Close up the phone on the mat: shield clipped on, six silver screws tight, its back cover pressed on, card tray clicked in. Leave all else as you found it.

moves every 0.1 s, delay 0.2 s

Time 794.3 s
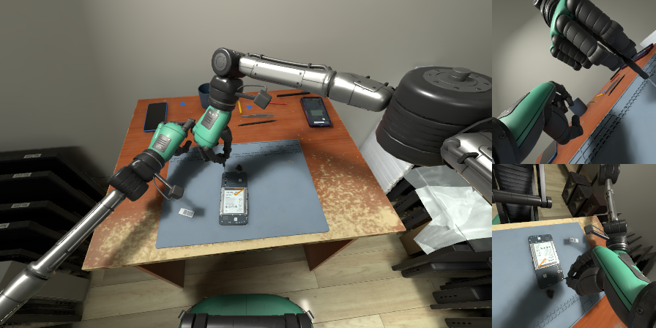C552 R487599332517598507429517432000t516537624i521550622m504548619r491533567l481534562e558537298 L463605355525564573463576446010t517471607i518435608m507456574r490459565l479460559e403586234 E500544

hold
R500498500500498500500
R500498499500493500500
R500498499500485500500
R501499499500477500500
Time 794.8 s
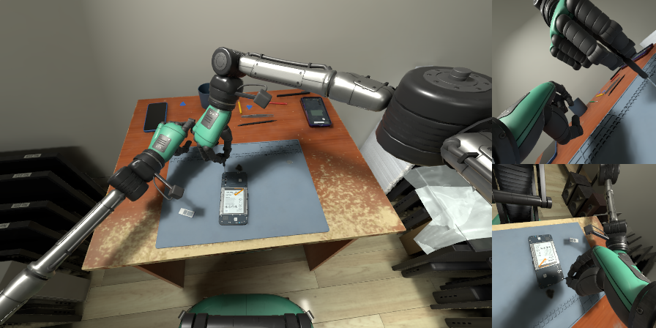C552 R487598332517598507433517428000t516537624i521550622m504548619r491533567l481534562e557537298 L463605355525564573463576446010t517471607i518435608m507456574r490459565l479460559e403586234 E500544

R501500499500468500500e475497499
R501500500500463500500
R501499500500465500500
R500500499500473500500
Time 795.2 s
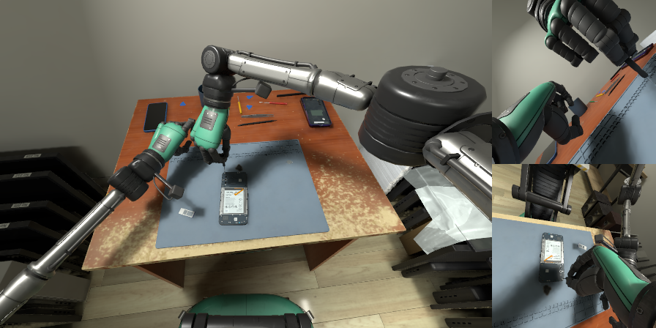C552 R487598332513598513464517408000t516537624i521550622m504548619r491533567l481534562e549536297 L463605355525564573463576446010t517471607i518435608m507456574r490459565l479460559e403586234 E500544

R500500500500486500500
R500501500500498500500
R500501500500505500500
R500501499500507500500
